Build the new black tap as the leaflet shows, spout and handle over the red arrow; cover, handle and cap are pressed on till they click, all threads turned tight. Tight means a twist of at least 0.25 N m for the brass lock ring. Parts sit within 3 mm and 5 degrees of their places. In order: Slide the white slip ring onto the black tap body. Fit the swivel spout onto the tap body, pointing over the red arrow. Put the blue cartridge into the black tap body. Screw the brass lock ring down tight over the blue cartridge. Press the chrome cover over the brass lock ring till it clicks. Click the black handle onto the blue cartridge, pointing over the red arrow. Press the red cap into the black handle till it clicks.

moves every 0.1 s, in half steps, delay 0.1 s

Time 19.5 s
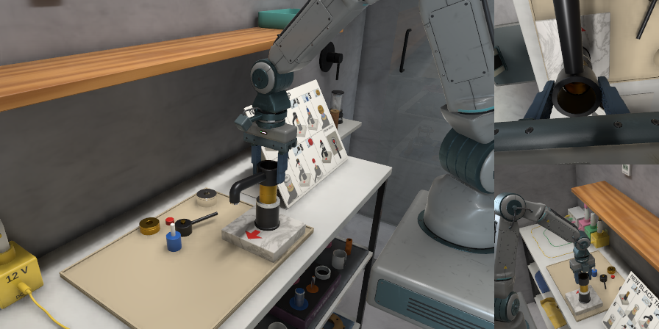C525 R512603452500600500421500561056e565488410

R500512500
R501528502
R503540501
R502542499
R502538499
R500532500
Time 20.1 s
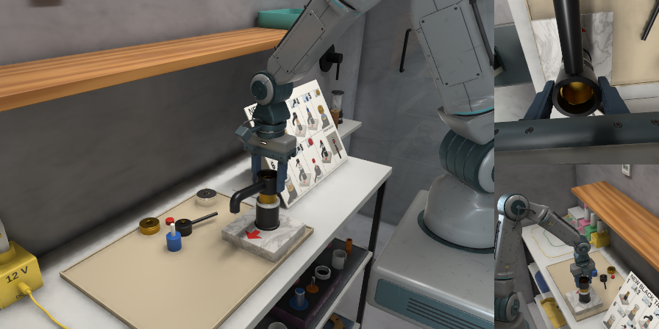C525 R512611452500600500421500561056e559491411

R500522500
R500514500
hold
hold
hold
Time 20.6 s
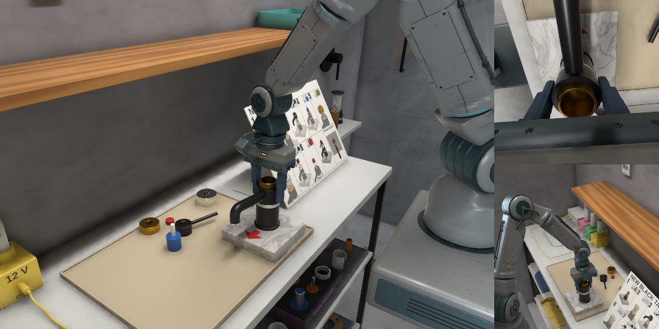C525 R512616452500600500421500561056e556493412

R500500500500500500513
hold
hold
hold
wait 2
R500474500
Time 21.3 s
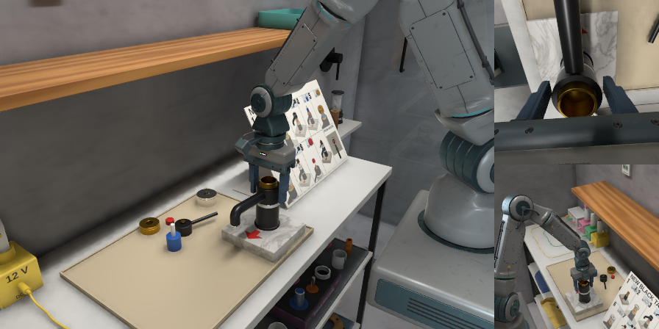C525 R512616452500600500421500561069e556493412

R500450500
R497432499
R490434498500498500465
R463442491500496500500
R432458481500490500500
